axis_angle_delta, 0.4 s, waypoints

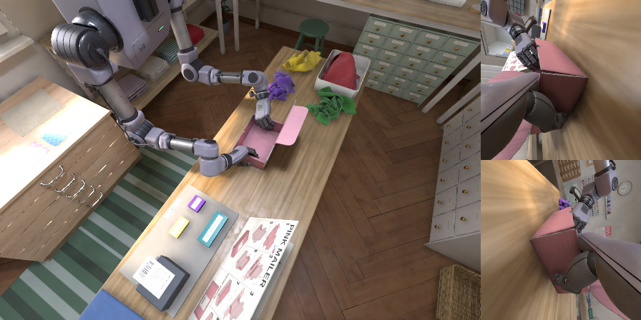R 502 -141 826, 62 17 -76, 2 97 24, 13, tips 14 36 123, 22 64 124, 5 64 125, -12 63 122, -32 64 110. L 525 83 819, 62 -8 -78, 11 99 -1, 4, tips 13 -38 123, 21 -57 123, 5 -57 124, -12 -58 121, -30 -57 110. Base. Camera 643 -594 1669, -19 46 -87, 94 35 -2

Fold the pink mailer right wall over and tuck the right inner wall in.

right position: 0.0 0.1 0.0; rotation: -0.99 0.05 -0.12 1.6; gripper: 0.0; thumb: 0.5 1.4 -0.5; index: 0.0 -0.2 -0.1; middle: 0.0 -0.7 -0.3; ring: 0.0 -0.3 -0.1; little: 0.0 -0.3 -0.1
left position: -0.1 0.0 -0.4; rotation: -0.97 0.22 0.04 0.8; gripper: 0.1; thumb: 0.4 -2.4 -1.1; index: -0.1 1.0 -0.4; middle: 0.0 0.6 -0.3; ring: 0.0 0.4 -0.1; little: 0.3 0.2 -0.1
base: 0.0 0.0 0.0
